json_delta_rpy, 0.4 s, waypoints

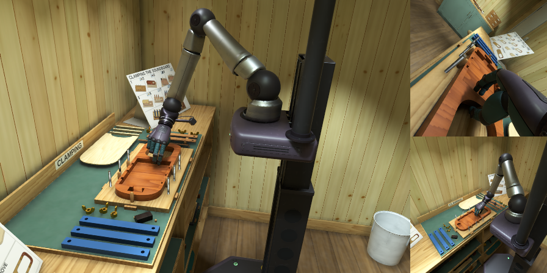R 430 5 54, 17 23 -96, -4 97 23, 32, tips 15 24 124, 23 70 126, 6 71 125, -10 41 65, -22 39 58. Base. Camera 125 1067 647, 11 -91 -41, -99 -14 5

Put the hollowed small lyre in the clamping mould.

{"arm": {"position": {"x": -0.7, "y": 5.0, "z": 15.0}, "rotation": {"roll": 0.6, "pitch": 0.0, "yaw": 0.1}, "grip": 0.40, "thumb": {"thumb_x": -2.0, "thumb_y": -6.5, "thumb_z": 1.0}, "index": {"index_x": 0.0, "index_y": -0.1, "index_z": 0.0}, "middle": {"middle_x": 0.0, "middle_y": -0.1, "middle_z": 0.0}, "ring": {"ring_x": 0.1, "ring_y": -0.7, "ring_z": 1.6}, "little": {"little_x": 0.9, "little_y": 0.1, "little_z": 0.8}}, "base": {"forward": -0.7, "left": -0.1, "turn_left": 0.0}}
